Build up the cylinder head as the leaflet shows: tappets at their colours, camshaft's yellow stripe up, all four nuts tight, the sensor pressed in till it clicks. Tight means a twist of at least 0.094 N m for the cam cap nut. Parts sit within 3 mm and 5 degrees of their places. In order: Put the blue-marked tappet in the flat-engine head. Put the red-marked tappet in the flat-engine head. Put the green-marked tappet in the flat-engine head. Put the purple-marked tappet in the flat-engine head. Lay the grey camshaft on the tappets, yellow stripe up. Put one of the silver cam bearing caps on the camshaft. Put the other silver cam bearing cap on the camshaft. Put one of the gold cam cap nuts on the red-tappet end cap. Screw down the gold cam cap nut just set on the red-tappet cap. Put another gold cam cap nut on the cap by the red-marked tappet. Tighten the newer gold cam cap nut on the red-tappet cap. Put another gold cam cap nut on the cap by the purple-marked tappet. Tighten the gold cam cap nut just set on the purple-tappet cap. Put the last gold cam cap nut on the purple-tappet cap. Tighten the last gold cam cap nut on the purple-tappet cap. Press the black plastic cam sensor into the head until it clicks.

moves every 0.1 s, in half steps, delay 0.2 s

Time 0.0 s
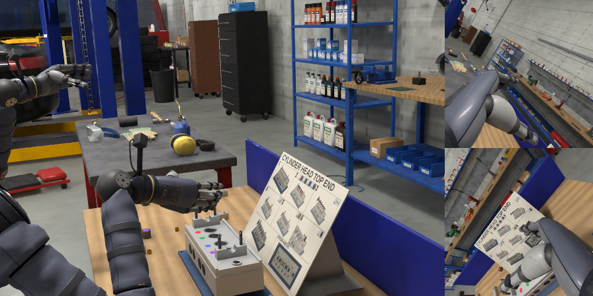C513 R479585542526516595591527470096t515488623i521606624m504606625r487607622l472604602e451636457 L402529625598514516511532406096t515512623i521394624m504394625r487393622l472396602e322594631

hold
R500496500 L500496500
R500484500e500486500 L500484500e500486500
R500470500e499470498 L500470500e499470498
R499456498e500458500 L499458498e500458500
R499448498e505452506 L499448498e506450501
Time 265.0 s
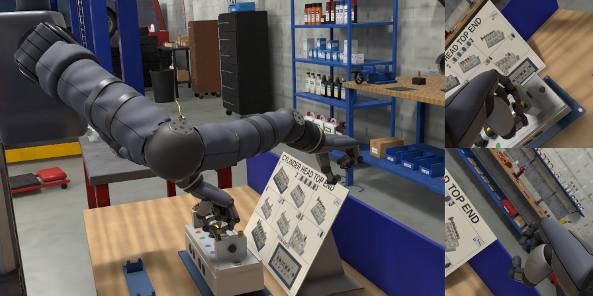C513 R564586535538592509573465559011t517528607i517566608m506543574r491540566l479539559e477546455 L491625555500600500401500488002t518466606i519443608m506455563r490457556l478458551e426578622

L502510499500542500500
L502504499500582500500e525462574
L502504499500602500500
L502504499498604501500
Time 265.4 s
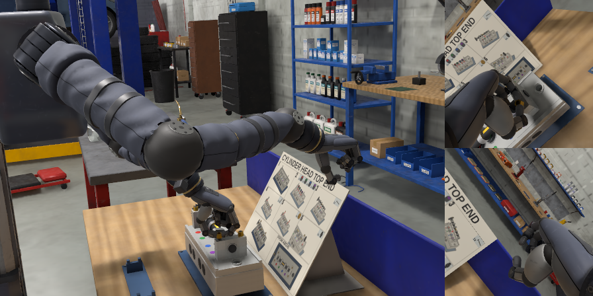C513 R564585535538592509573464559011t517528607i517566608m506543574r491540566l479539559e477546455 L491627554500600500400500508002t518466606i520443608m506455563r490457556l478458551e428575630

L500504497498596501500
L500504497500588500500
L499504498500580500500
L499504498500572503500
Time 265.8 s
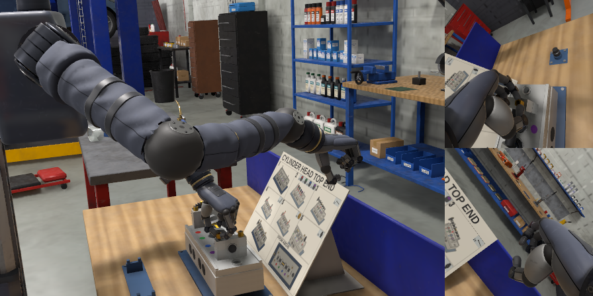C513 R564586535538592509573465559011t517528607i517566608m506543574r491540566l479539559e477546455 L492627554500600500437500578002t518467606i520443607m506455563r490457556l478458551e439560641

L500504500501568502500
L500504500500570500500
L499504498500572500500
L499502498498576501500
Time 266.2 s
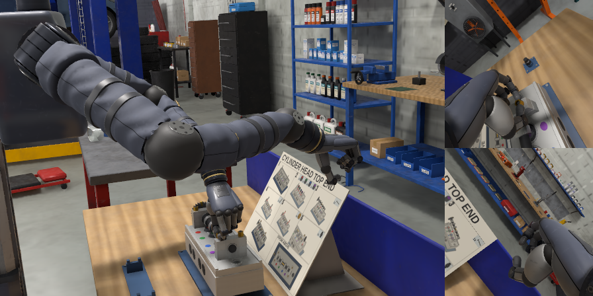C513 R564586535538592509573465559011t517528607i517566608m506543574r491540566l479539559e476546454 L492627553500600501484499599002t518467606i520443607m506455563r490457556l478458551e448551638

L499502498498588501500
L497504500500600500500
L497504500500606500500
L497502500500598500500t500494497i500507497
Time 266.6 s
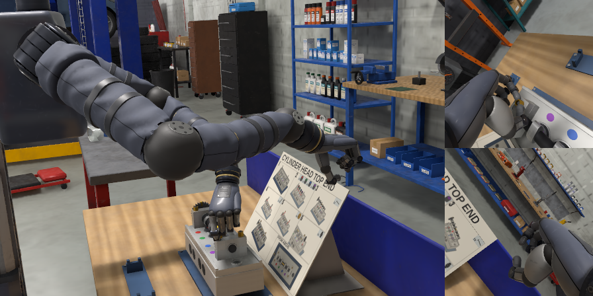C513 R564586535538592509573465559011t517528607i517566608m506543574r491540566l479539559e477546454 L491627553500600500536500593002t518466606i520443607m506455563r490457556l478458551e452552624

L497502500501564502500t500498499i500502499
L498502501501530502500t500501500i500499500
L498502501t500503501i501498500
Lt499504500i500497500
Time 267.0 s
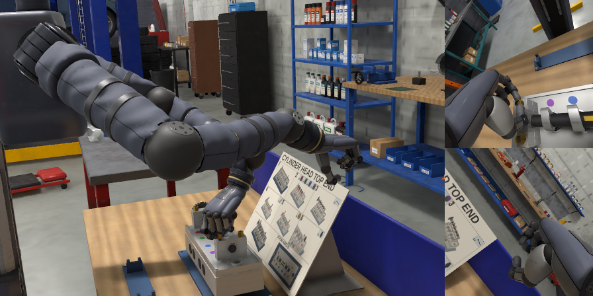C513 R564586534538592509573465559011t517528607i517566608m506543574r491540566l479539559e477546455 L491627553500600500581500559002t519466606i519442608m506455563r490457556l478458551e455549607

Lt500503500
Lt500501500i500498500
L499500498500492500500t500499500i500498500m500501505r500501502l500501501
L502500499500454500500t499499500i499498500m500500506r500502506l501502505
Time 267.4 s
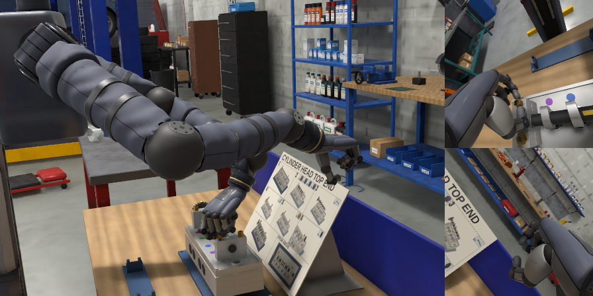C513 R564586535538592509573465559011t517528607i517566608m506543574r491540566l479539559e477546455 L491627553500600500582500557008t518470606i519439608m506455563r490457556l478458551e455550606

L502500503500416500500m500500506r500502504l500502504e482518606
L502500506499398498500m500500506l501501506
L501498504499396498500m500501504r500500502l500501504
L501498502497404500500
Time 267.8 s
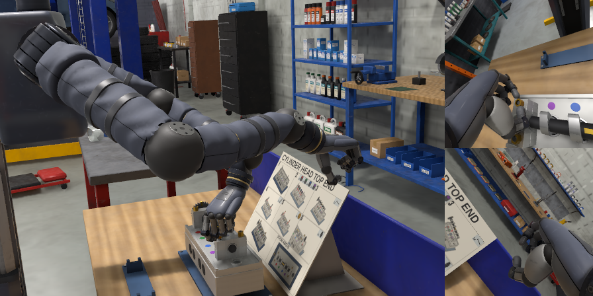C513 R564586534538592509573465559011t517528607i517566608m506543574r491540566l479539559e477546454 L491628553500600501553499585008t518469606i518437608m506456569r490459560l478460555e452553624

L500498500497412500500m500500502r500500502l500500502
L499500498500418500500r500500502e464518548
L500498500500424500500r500500502e453538531
L498500501499424498500r500500502
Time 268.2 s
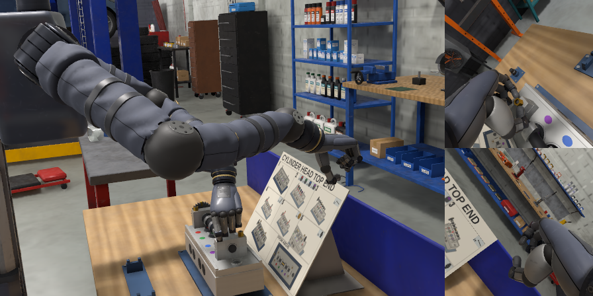C513 R564586535538592509573465559011t517528607i517566608m506543574r491540566l479539559e477546454 L492627554500600501487499599007t518469606i518437608m506457573r490459563l478461559e445555638

L500500503499420498500r500500502
L498500501500412500500
L500500503500402500500r500501501
L500500503502396499500e440572440
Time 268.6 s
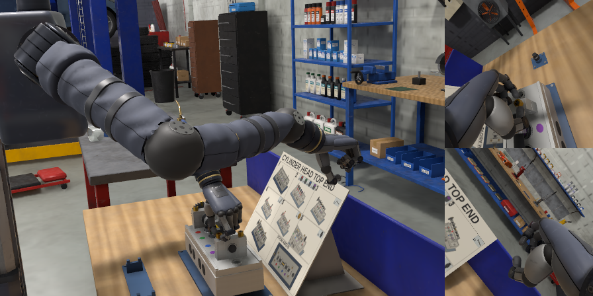C513 R564586535538592509573465559011t517528607i517566608m506543574r491540566l479539559e477546454 L491627554500600500435500576007t518469606i518437608m506456574r490459565l478461559e434566639

L500500503502394499500e455558423
L498500501502394499500
L497502502503394500500e476536395
L496502501504394502500e506512401
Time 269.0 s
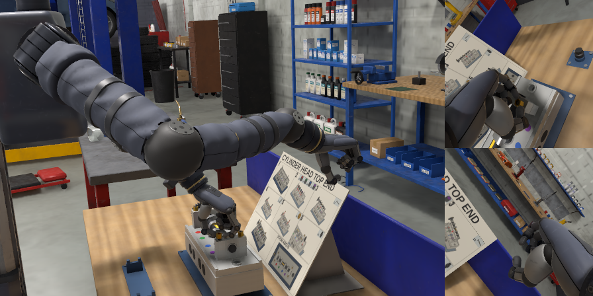C513 R564586535538592509573465559011t517528607i517566608m506543574r491540566l479539559e477546455 L491627555500600499400500501007t517469606i518437608m506456574r490460566l478461559e423579624

L494502499504394502500e543484415
L497500500503424500500i500505500e549474446
L500498500503470500500e533478484
L500500503501502502500i500505500
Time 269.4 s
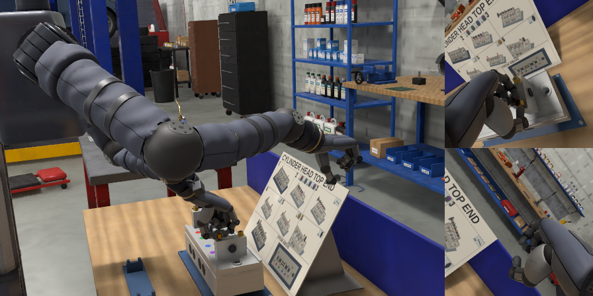C513 R564586535538592509573465559011t517528607i517566608m506543574r491540566l479539559e477546455 L491627555501600499420500440007t517469606i518437608m506456574r490460566l478461559e428579608

L498500504501512502500i501505500
L498500501501534502500i501505500
L500500500501570502500i501505500e511486573
L502502499500592500500t500497499i500502498
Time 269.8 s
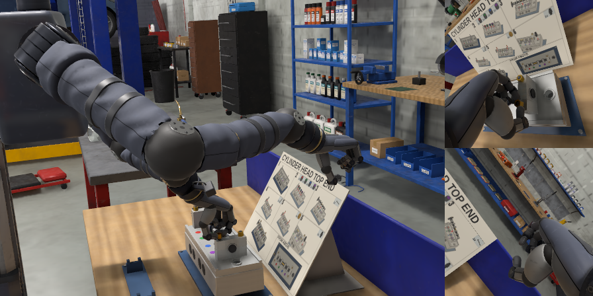C513 R564586535538592509573465559011t517528607i517566608m506543574r491540566l479539559e477546455 L491627555500600500420500440004t518469606i519443608m506456574r490460566l478461559e430577612

L502502499498598501500t501493497i501505496m500500497r500499498l501500498e517464599
L499500498498600501500t501490496i501508495r500500497
L500500500498600501500m500500497l501500497
L500500497498600501500t500491496i502510495m500500497r500500497e539432566
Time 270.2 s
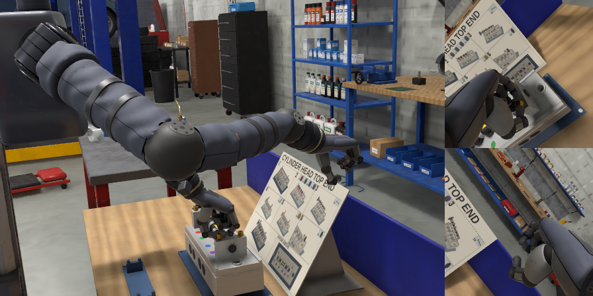C513 R564586535538592509573465559011t517528607i517566608m506543574r491540566l479539559e477546455 L491627555500600500400500502002t518467606i519443608m506456572r490460565l479461558e433570631

L500502497498600501500m500500497r500500497l500500498
L499502498498590501500i502511494m500500497r500500497l500500498
L499500498498574501500e558416505
L499500498500562500500t501492496i502510494m500500497r500500497l500499498
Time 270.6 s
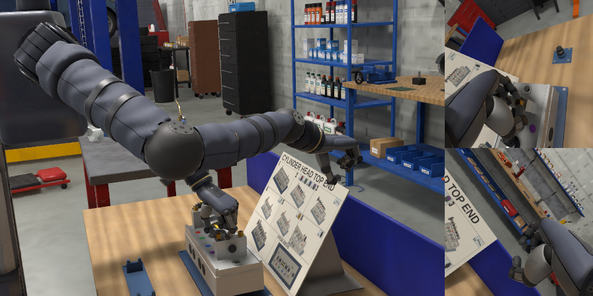C513 R564586535538592509573465559011t517528607i517566608m506543574r491540566l479539559e476546454 L492627554500600500433500574002t517466606i519443608m506456568r490460561l479460555e443554642

L500502500500556500500
L500502500500552500500m500500497l500499498
L500500500500552500500m500500497r499499498l500499498e503508485
L500500500500558500500e482550484
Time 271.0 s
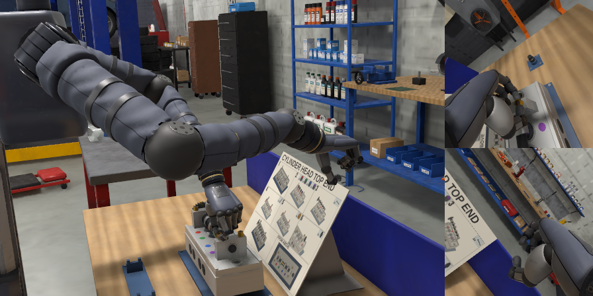C513 R564586535538592509573465559011t517528607i517566608m506543574r491540566l479539559e476546454 L492627554500600500465500594002t518466606i519443608m506456566r491460558l479460553e453541638

L500500500500570500500e480562465
L497500500500582500500m500499499r500498499l500499499
L497500500500592500500
L497502500500598500500e521508400
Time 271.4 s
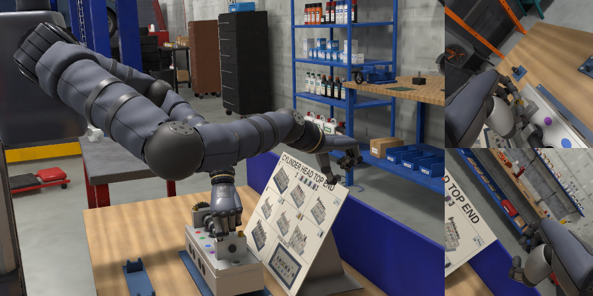C513 R564586535538592509573465559011t517528607i517566608m506543574r491540566l479539559e476545454 L492627553500600500511500599002t518466606i519443608m506456563r490459557l478459551e451551631

L497502500500600500500
L497500500500588500500t500495498i501507497
L498500501500554500500t500499500i500501500
L498500501502524499500t500501500i500499500
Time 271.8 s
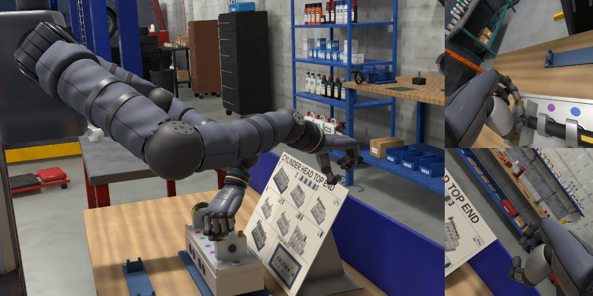C513 R564586535538592509573465559011t517528607i517566608m506543574r491540566l479539559e476546455 L491628553500600499577501563002t518466606i519443608m506455562r490458556l478458551e455550609

Lt500503501i500497500
Lt500504500i500496500
hold
Lt500501499i499496500m500500501r500501501l500501501
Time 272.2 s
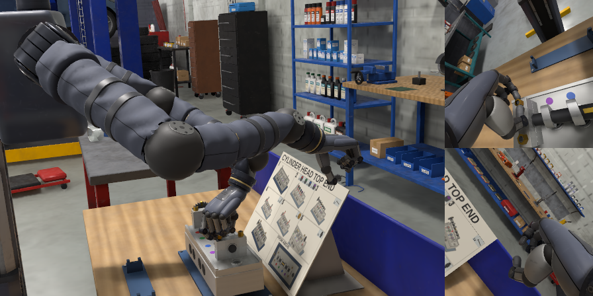C513 R564586535538592509573465559011t517528607i517566608m506543574r491540566l479539559e477546455 L491627553500600500584500555005t518468607i519441609m506455562r490458556l478458551e455549605

L502500499500484500500t500499499i499498499m500501506r500501504l500502503
L503500500500444500500m500500507l501503504
L504500505500410500500t500499500m500500506r500501507l501502505e481520614
L502500506500396500500m500500506l501501503
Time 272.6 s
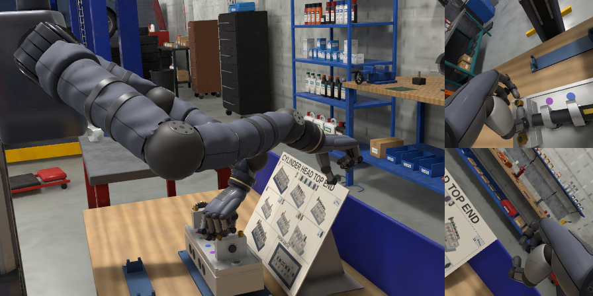C513 R564586534538592509573465559011t517528607i517566608m506543574r491540566l479539559e476546455 L491628553500600500578500562008t518470606i518437608m506456566r490459558l478459553e454551611

L499498506499398498500m500501505r500501505
L498498501497408500500r500500502l500500502
L499498498497418500500r500500502e477496564
L499500498499422498500e471508548
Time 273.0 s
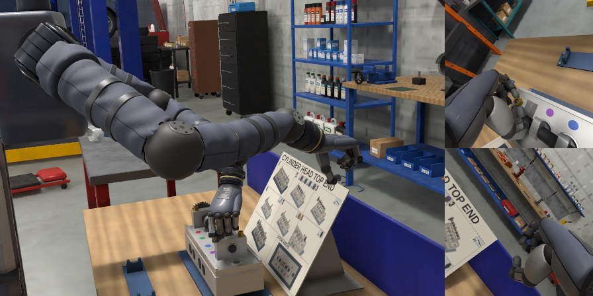C513 R564586535538592509573465559011t517528607i517566608m506543574r491540566l479539559e477546454 L492628554500600501517499599008t518469606i518437608m506456573r490460565l479461556e448554633

L500498500499424498500l500500502e455538533
L498500501498424501500e445556518
L498500504500422500500
L498500501502414499500
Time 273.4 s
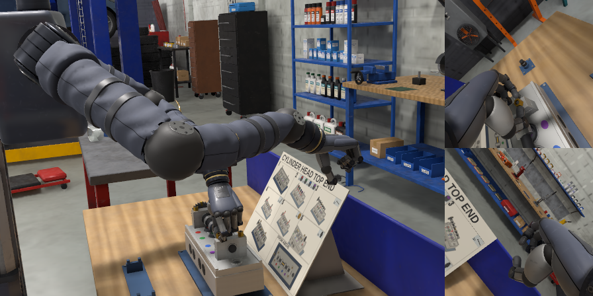C513 R564586535538592509573465559011t517528607i517566608m506543574r491540566l479539559e477546454 L491628554499600500455499589007t518469606i518437608m506457574r490460566l478461559e440560640

L500500500502402499500l501500500
L501500502502394499500e439572441
L500500503502394499500e453558427
L497500502502394499500
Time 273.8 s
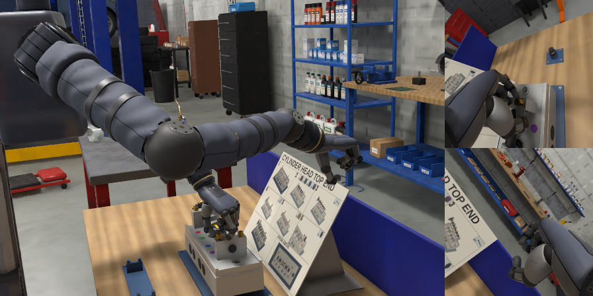C513 R564586535538592509573465559011t517528607i517566608m506543574r491540566l479539559e477546454 L491628554499600500408499540007t518469606i518437608m506457574r490460566l479461559e427574633

L496502501502394499500e474538396
L494502499503394500500e505514402
L496502498504394502500i500501500e543484415
L497500500504424502500i500505500e549474446
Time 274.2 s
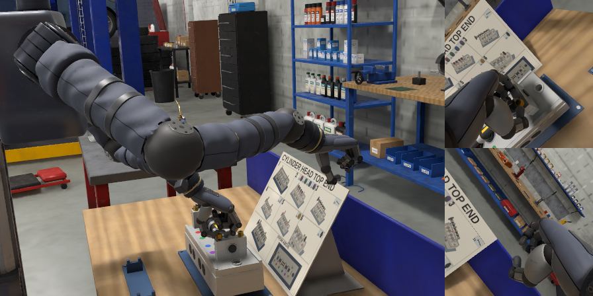C513 R564586535538592509573465559011t517528607i517566608m506543574r491540566l479539559e477546455 L491627555500600498404500473008t518469606i518437608m506457574r490460566l479461559e422582615

L501498502503470500500e533478484
L500500503501500502500i501505500
L497500502501512502500i501505500
L498500501501536502500i501505500
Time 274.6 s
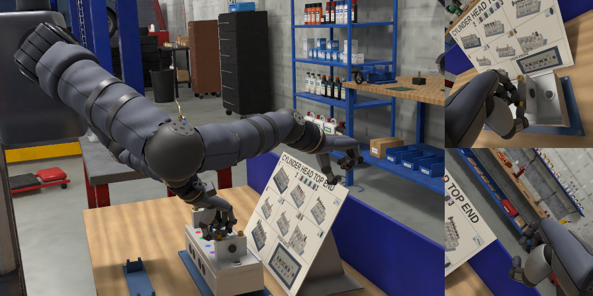C513 R564586534538592509573465559011t517528607i517566608m506543574r491540566l479539559e477546454 L491628555500600500422500437005t518469606i518441608m506457574r490460566l479461559e429578609

L502500499500574500500i500501500e511484578
L502502499500598500500t500496498i500503497r500500499
L500502500498604501500t501492497i501506495m500500497r500500497l500500498e519462602
L500500500498606501500t501490496i502509495
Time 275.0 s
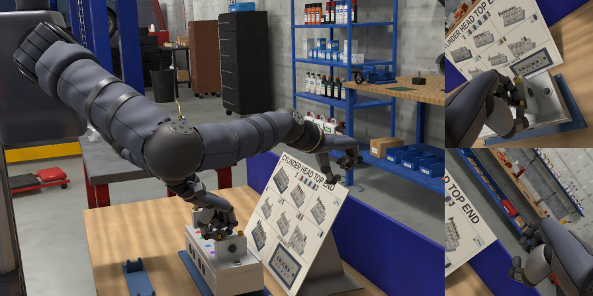C513 R564586535538592509573465559011t517528607i517566608m506543574r491540566l479539559e476546455 L491628555500600501402501479004t518469606i519443608m506457574r490460566l479461559e431575623

L502498499498606501500t501492497m500500497r500500497l501500497e535436580
L500500497498602501500t500492496i502510495m500500497r500500497
L500500497498596501500m500500497r500500497l501499497
L499500498498586501500m500500497r500500497e562412520
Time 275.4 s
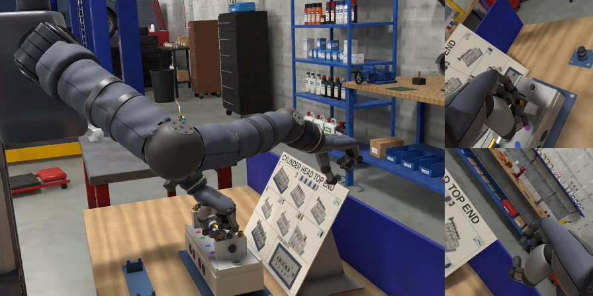C513 R564586535538592509573465559011t517528607i517566608m506543574r491540566l479539559e477546454 L491628554500600501411500545002t518467606i519443608m507457571r490460563l479461557e438562639

L499500498498568501500
L499500498498556501500m500500497r500499497l500500498
L500500500500552500500
L500500500500550500500
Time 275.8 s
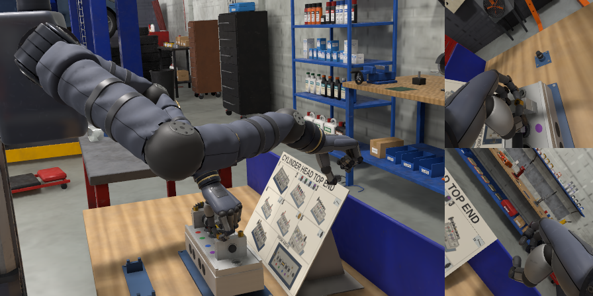C513 R564586535538592509573465559011t517528607i517566608m506543574r491540566l479539559e477546454 L492628554500600500454500589001t517466606i520443608m507457567r490460559l479460554e450545641

L500500500500550500500m500499498r499499498l500499498e500514484
L500500500500552500500e485544484
L500500500500558500500e483550472
L500500500500576500500e495542448
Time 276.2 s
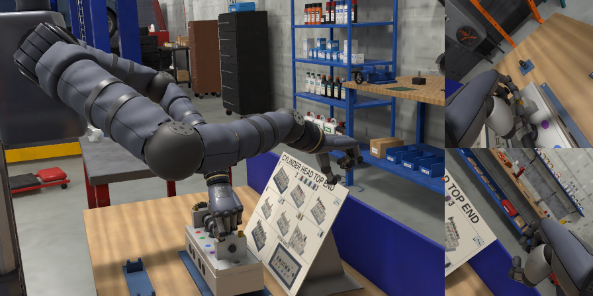C513 R564586535538592509573465559011t517528607i517566608m506543574r491540566l479539559e477546454 L492628554500600500490500599002t517466606i520443608m507456564r490458557l479459552e451546637

L499500498500592500500t501493496m500499499r500498499l500499500
L497500500500602500500
L497500500500596500500t501495497i500507496m500500499r500499500
L498500501500564500500t500498499i500502499m500501500r500501500l500501500
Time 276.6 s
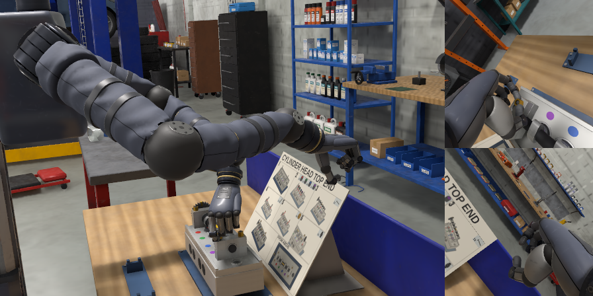C513 R564586535538592509573465559011t517528607i517566608m506543574r491540566l479539559e477546454 L491628553500600500542500591002t517466606i520443609m507455563r490457556l478459551e453551622

L498500501500530500500t500501500i500499500m500501501
Lt500503500i501498500r500501500
L500500500502502499500t500504500i501497500
Lt500504501i500497500
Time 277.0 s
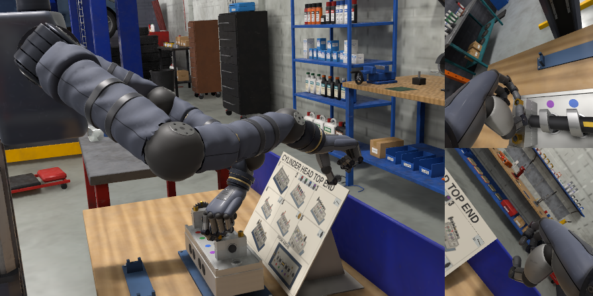C513 R564586535538592509573465559011t517528607i517566608m506543574r491540566l479539559e477546454 L491628553500600499574501567004t518467606i520441609m507456564r490458556l478459551e455550611

L500500500t500501500
L500500500500490500500t500499500i499497500m500501503r500500503l501501502
L501500502500452500500i499498499m500500506r500501504l501501505
L502500503500414500500i499499499m500500506r500501507
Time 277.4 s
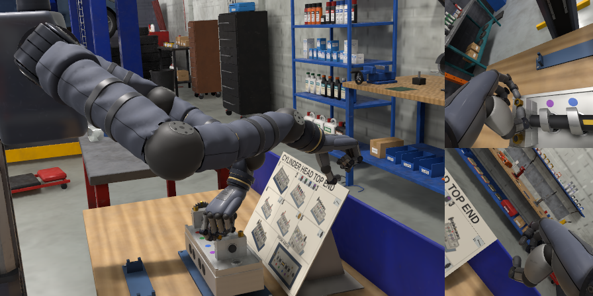C513 R564586535538592509573465559011t517528607i517566608m506543574r491540566l479539559e477546454 L491628553500600500574500567008t518470607i520438609m507456564r490458556l478459551e455550612

L502500506500398500500i499500499m500500506e467512610
L499498506499398498500m500500505r500500504l500500502
L500498503499406498500r500500502l500500502
L499498498499416498500r500500502e469508555
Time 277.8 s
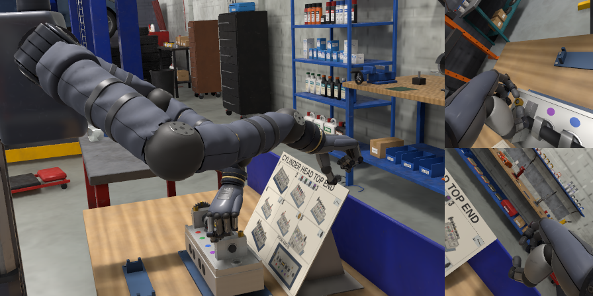C513 R564586535538592509573465559011t517528607i517566608m506543574r491540566l479539559e477546454 L492628554500600501523499597007t518469606i518437608m507456571r490460563l479460556e449552632

L499498498499424498500l500500502e457534536
L497500500497426500500e449550522
L498500501499422498500r500500501
L498500501500418500500
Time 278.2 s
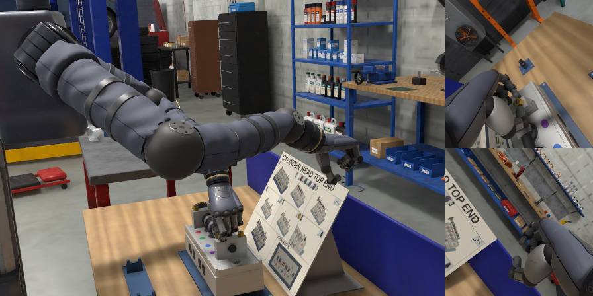C513 R564586534538592509573465559011t517528607i517566608m506543574r491540566l479539559e476546454 L491628554500600501463499593007t518469606i518437608m507456574r490460565l478460558e441558641

L500500503500408500500
L501500502502398499500l501501501
L498500501502392499500e452564429
L497500500502392499500
